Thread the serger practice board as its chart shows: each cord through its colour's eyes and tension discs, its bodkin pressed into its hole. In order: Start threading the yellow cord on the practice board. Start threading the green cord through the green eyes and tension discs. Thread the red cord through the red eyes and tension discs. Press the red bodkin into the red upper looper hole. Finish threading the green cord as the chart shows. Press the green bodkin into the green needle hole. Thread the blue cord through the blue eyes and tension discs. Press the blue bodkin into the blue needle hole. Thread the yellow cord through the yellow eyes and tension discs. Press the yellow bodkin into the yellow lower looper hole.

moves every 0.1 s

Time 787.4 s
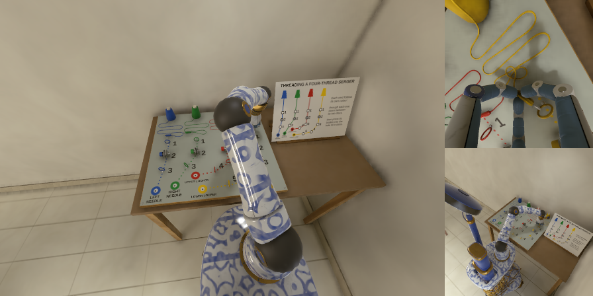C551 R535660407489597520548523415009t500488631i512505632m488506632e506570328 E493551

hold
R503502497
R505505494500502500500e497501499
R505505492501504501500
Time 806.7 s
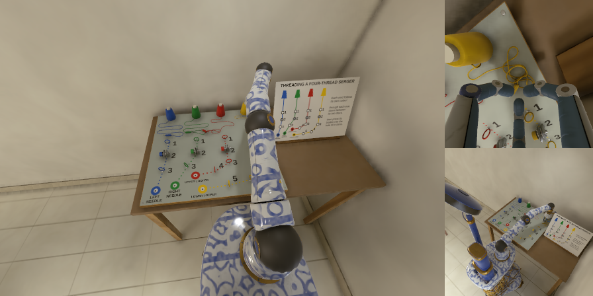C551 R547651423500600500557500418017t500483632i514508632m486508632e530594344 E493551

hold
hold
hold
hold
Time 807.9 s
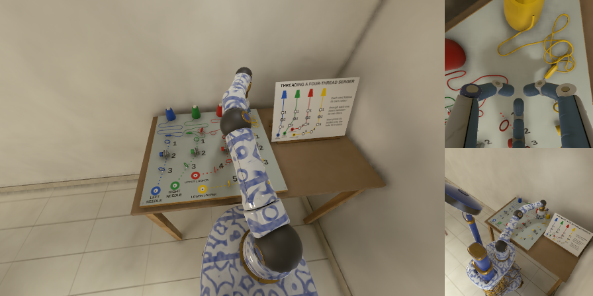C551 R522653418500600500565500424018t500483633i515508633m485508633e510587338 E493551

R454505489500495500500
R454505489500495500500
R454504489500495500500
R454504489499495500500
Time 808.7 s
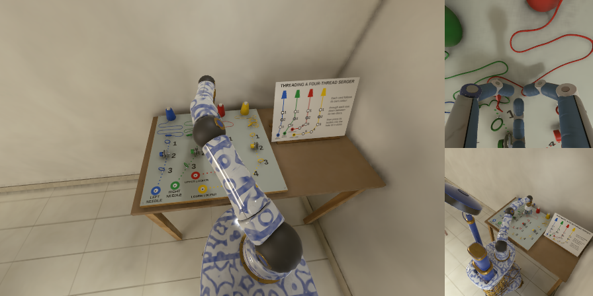C551 R482658409500600500575500434018t500483633i515508633m485508633e490586329 E493551

R477502494500498500500e489506495
hold
R500499500
hold
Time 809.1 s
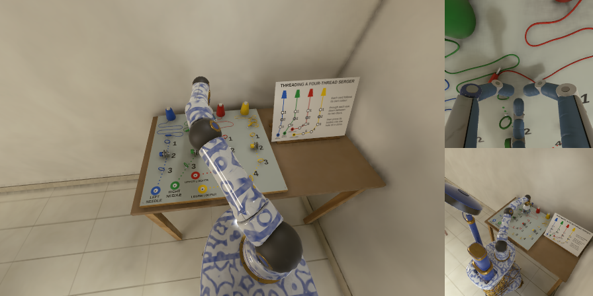C551 R478658408500600500576500435018t500483633i515508633m485508633e487588328 E493551

hold
R501500500
hold
R499500501
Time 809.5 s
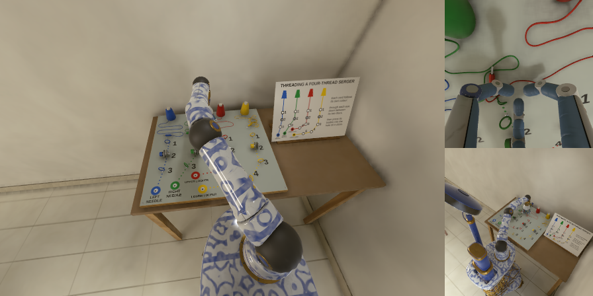C551 R478658408500600500576500435018t500483633i515508633m485508633e487588328 E493551

R490504508
R479508517
R480511516
R490511507
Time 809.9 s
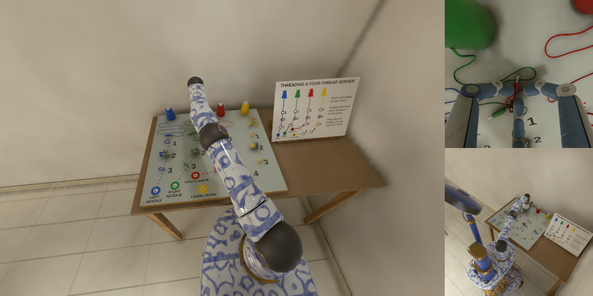C551 R471661413501600500576499435018t500483633i515508633m485508633e493599335 E493551

R497507501
R499503501
hold
R500500500
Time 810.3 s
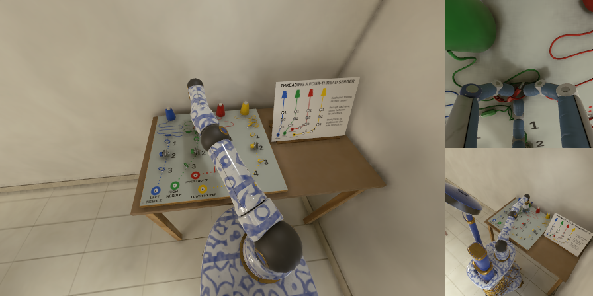C551 R471663414500600500576500435018t500483633i515508633m485508633e494601336 E493551

hold
hold
hold
hold
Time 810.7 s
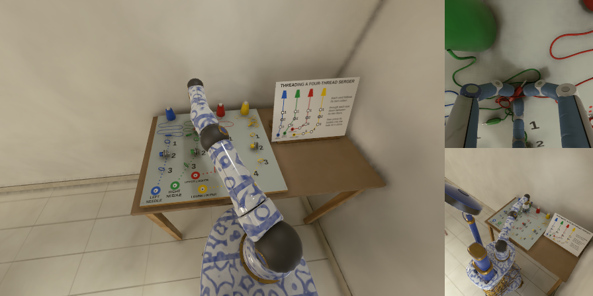C551 R471663414500600500576500435018t500483633i515508633m485508633e493601336 E493551

R500490500
R501482500
R501486500
hold
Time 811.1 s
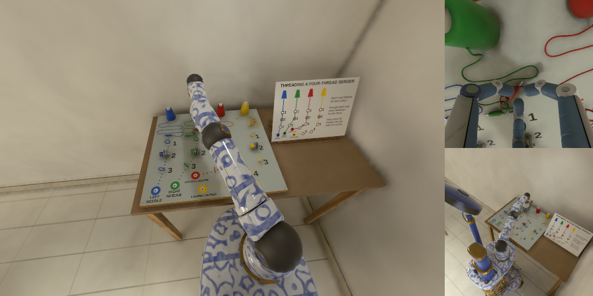C551 R471658414500600500576500435018t500483633i515508633m485508633e495600336 E493551

hold
hold
hold
hold
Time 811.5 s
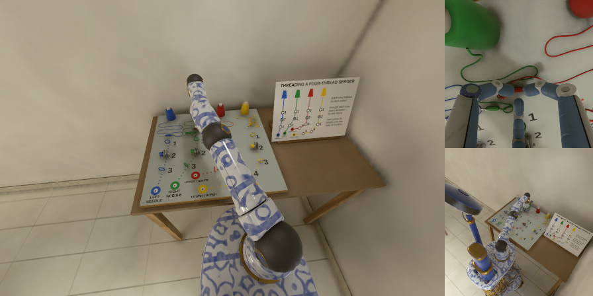C551 R471658414500600500576500435018t500483633i515508633m485508633e495600336 E493551

hold
hold
hold
hold
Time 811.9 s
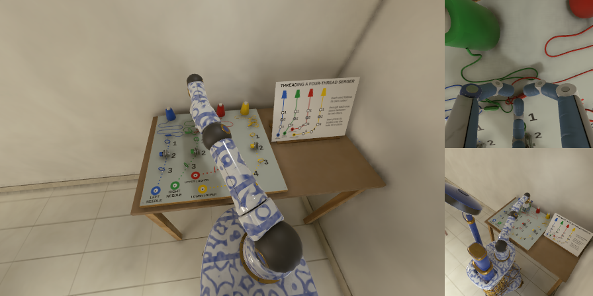C551 R471658414500600500576500435018t500483633i515508633m485508633e495600336 E493551

hold
hold
hold
hold
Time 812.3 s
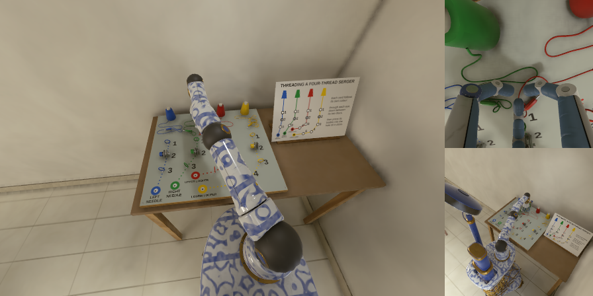C551 R471658414500600500576500435018t500483633i515508633m485508633e495600336 E493551

hold
hold
hold
hold
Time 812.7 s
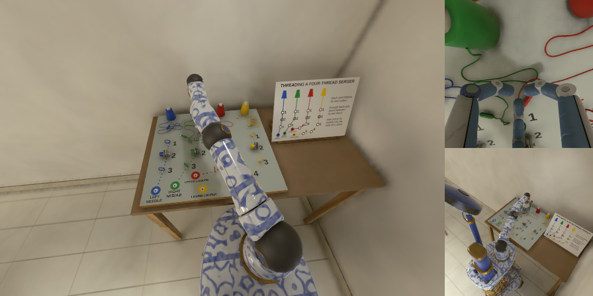C551 R471658414500600500576500435018t500483633i515508633m485508633e495600336 E493551

R500500498
R503502490
R506504481
R508505474
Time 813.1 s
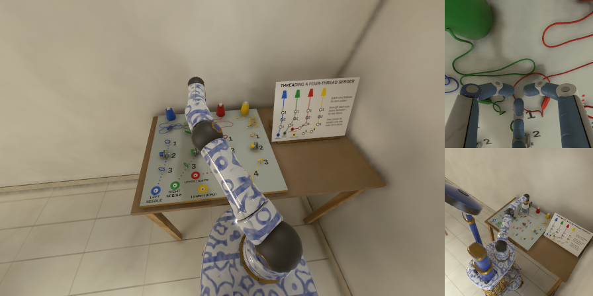C551 R473659408499600500576500435018t500483633i515508633m485508633e488592330 E493551

R509506472
R506507479
R503507491
R501506499
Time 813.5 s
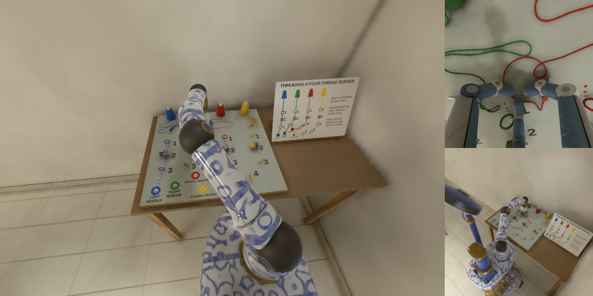C551 R475663401500600500576500435018t500483633i515508633m485508633e482584322 E493551

hold
hold
hold
hold
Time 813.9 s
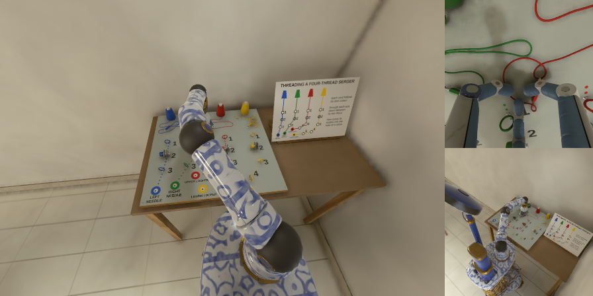C551 R475663401500600500576500435018t500483633i515508633m485508633e482584322 E493551

hold
R500490500
R500482500
R500486499
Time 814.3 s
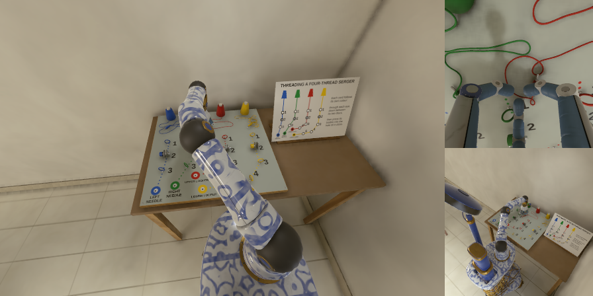C551 R475658401500600500576500435018t500483633i515508633m485508633e483583322 E493551

hold
hold
hold
hold
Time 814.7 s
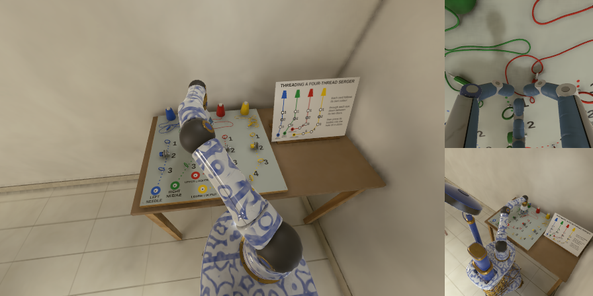C551 R475658401500600500576500435018t500483633i515508633m485508633e483582321 E493551

hold
hold
hold
hold
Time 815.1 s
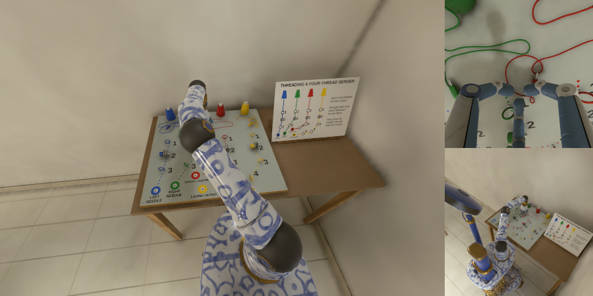C551 R475658401500600500576500435018t500483633i515508633m485508633e483582321 E493551

hold
hold
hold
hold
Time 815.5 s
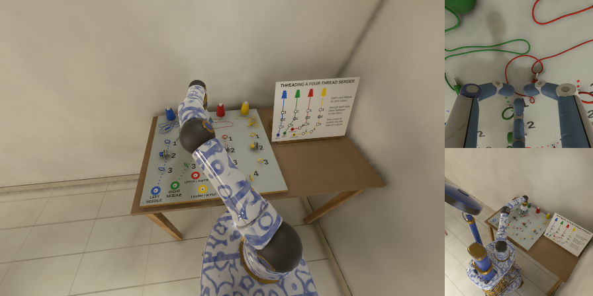C551 R475658401500600500576500435018t500483633i515508633m485508633e483582321 E493551

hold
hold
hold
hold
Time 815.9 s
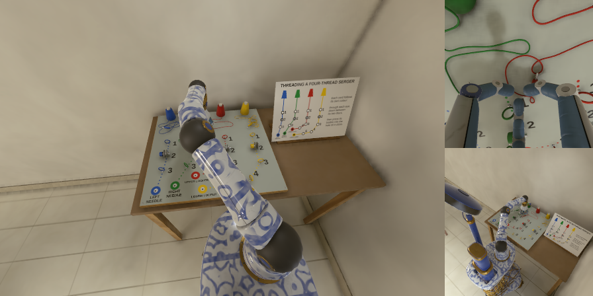C551 R475658401500600500576500435018t500483633i515508633m485508633e483582321 E493551

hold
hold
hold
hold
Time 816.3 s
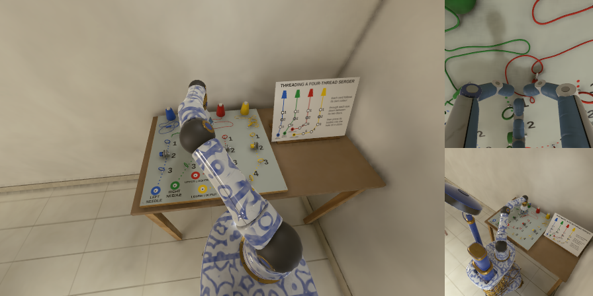C551 R475658401500600500576500435018t500483633i515508633m485508633e483582321 E493551

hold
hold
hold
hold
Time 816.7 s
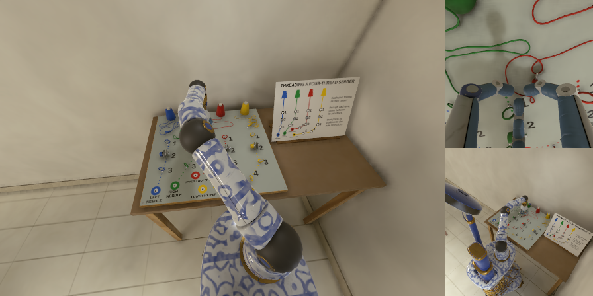C551 R475658401500600500576500435018t500483633i515508633m485508633e483582321 E493551

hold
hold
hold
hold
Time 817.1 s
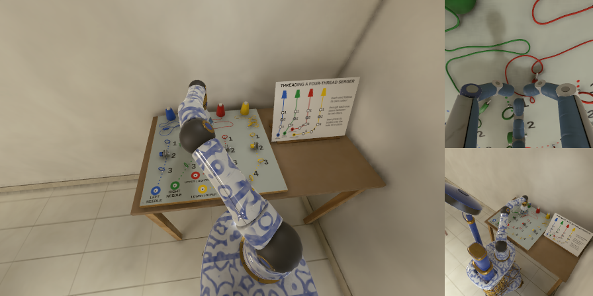C551 R475658401500600500576500435018t500483633i515508633m485508633e483582321 E493551

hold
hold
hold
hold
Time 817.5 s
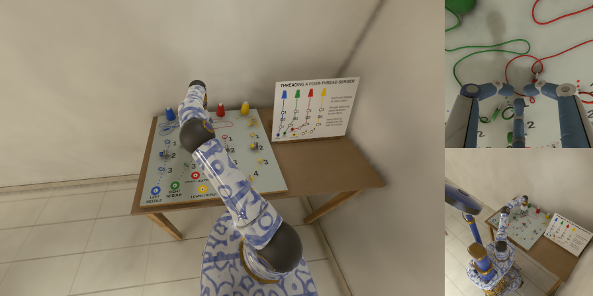C551 R475658401500600500576500435018t500483633i515508633m485508633e483582321 E493551

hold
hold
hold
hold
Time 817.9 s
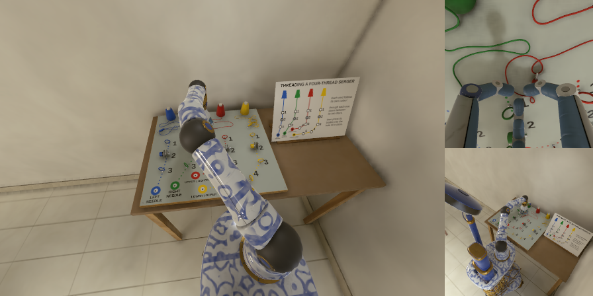C551 R475658401500600500576500435018t500483633i515508633m485508633e483582321 E493551

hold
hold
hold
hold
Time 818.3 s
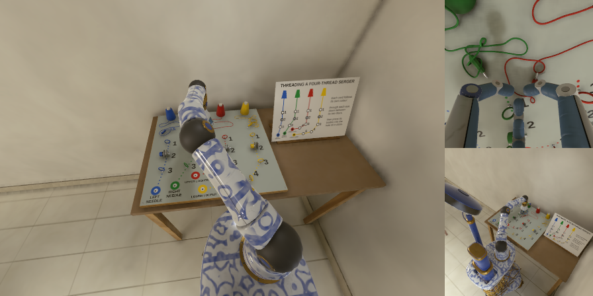C551 R475658401500600500576500435018t500483633i515508633m485508633e483582321 E493551

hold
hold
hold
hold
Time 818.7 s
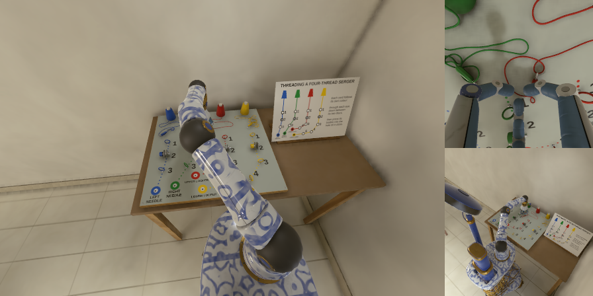C551 R475658401500600500576500435018t500483633i515508633m485508633e483582321 E493551

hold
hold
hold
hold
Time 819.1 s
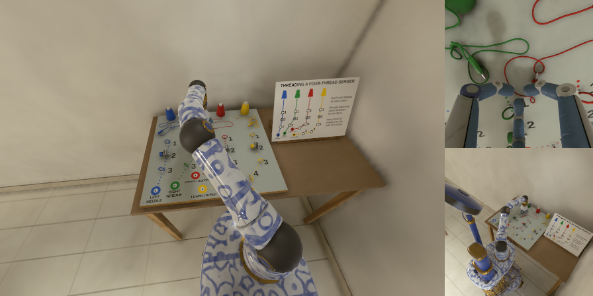C551 R475658401500600500576500435018t500483633i515508633m485508633e483582321 E493551

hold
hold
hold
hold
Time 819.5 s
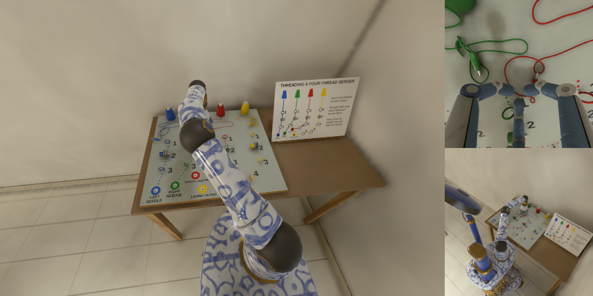C551 R475658401500600500576500435018t500483633i515508633m485508633e483582321 E493551

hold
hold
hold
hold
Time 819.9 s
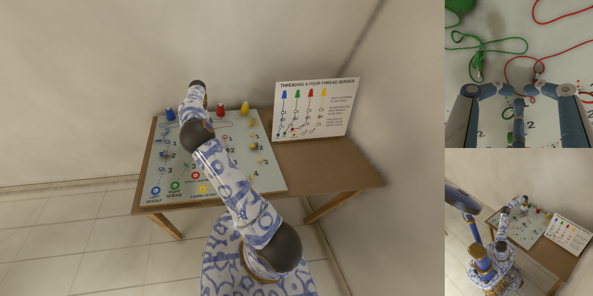C551 R475658401500600500576500435018t500483633i515508633m485508633e483582321 E493551

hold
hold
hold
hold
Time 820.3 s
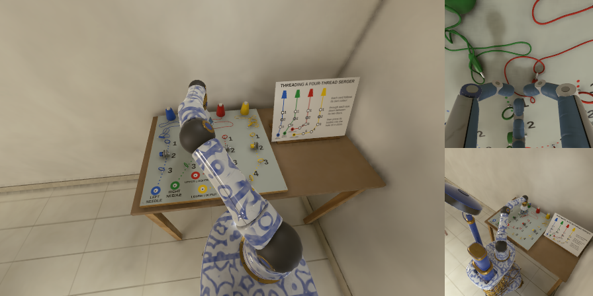C551 R475658401500600500576500435018t500483633i515508633m485508633e483582321 E493551

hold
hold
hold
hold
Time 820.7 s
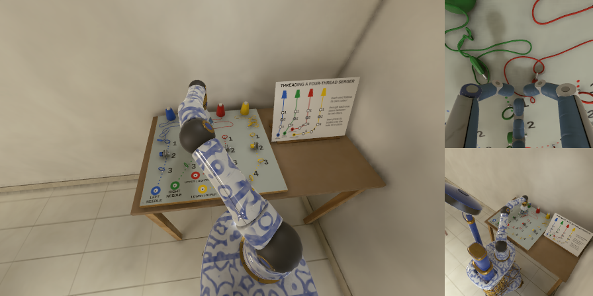C551 R475658401500600500576500435018t500483633i515508633m485508633e483582321 E493551

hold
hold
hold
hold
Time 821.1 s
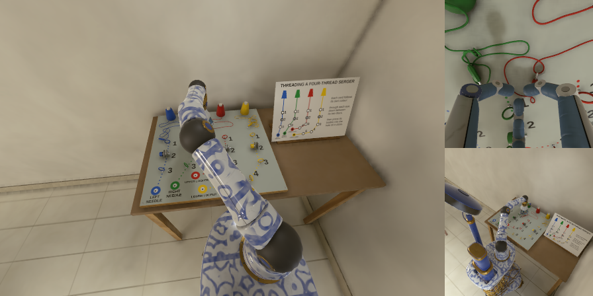C551 R475658401500600500576500435018t500483633i515508633m485508633e483582321 E493551

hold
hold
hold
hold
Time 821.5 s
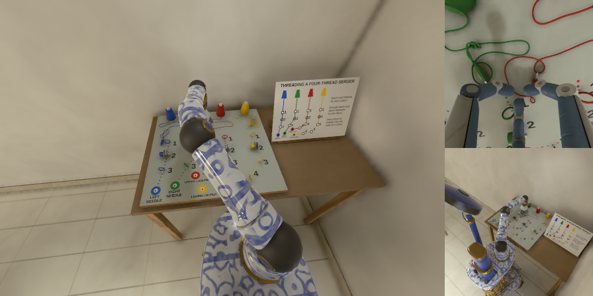C551 R475658401500600500576500435018t500483633i515508633m485508633e483582321 E493551

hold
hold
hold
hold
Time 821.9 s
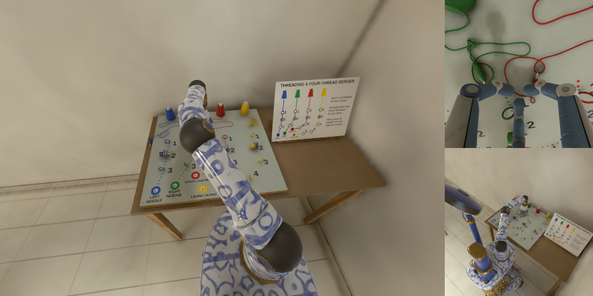C551 R475658401500600500576500435018t500483633i515508633m485508633e483582321 E493551

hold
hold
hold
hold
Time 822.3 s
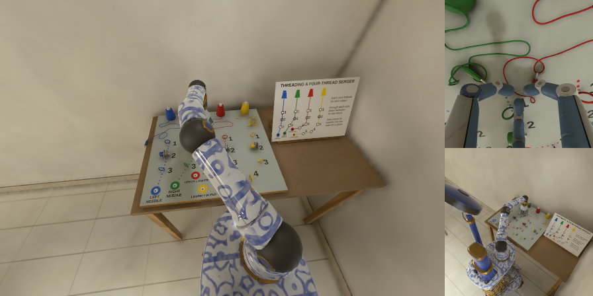C551 R475658401500600500576500435018t500483633i515508633m485508633e483582321 E493551

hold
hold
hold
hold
